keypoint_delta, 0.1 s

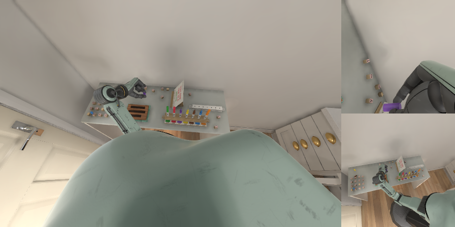R -167 570 441, 56 82 13, -7 -11 99, 1, tips 20 42 148, 21 70 150, 8 54 75, -13 51 67. Base. Head -33 62. Camera 775, 0 88 47, 100 0 0

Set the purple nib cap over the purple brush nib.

R556491487503498495506499486t501511497i502489496m500500500r500499500 B500500500
